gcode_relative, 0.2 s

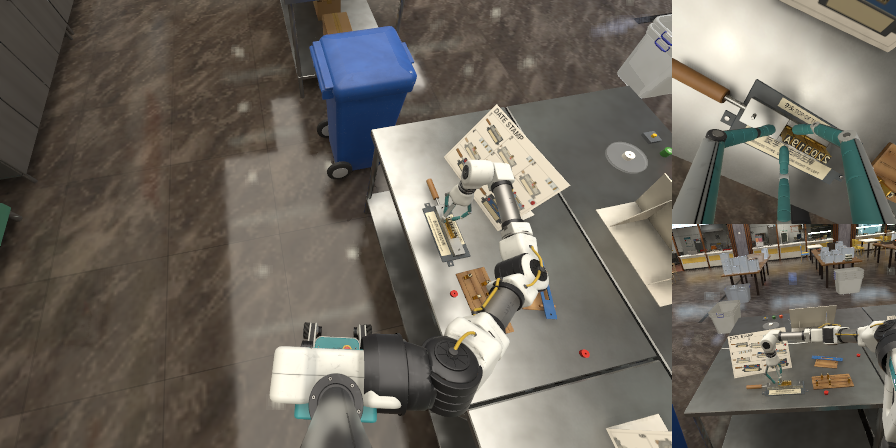R 594 -438 904, -7 -1 -100, -96 -27 7, 31, tips 0 -22 200, 19 11 199, -19 11 199. Base. Camera 38 -8 1997, 42 2 -91, 4 -100 -1

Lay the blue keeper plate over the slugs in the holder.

G91 G1 X-11.1 Y-14.9 Z23.6 A-2.9 B-0.5 C3.0 S57.9
M100 (thumb) 0.0 -11.6 0.0
M100 (index) 10.0 5.6 0.0
M100 (middle) -9.0 5.6 0.0
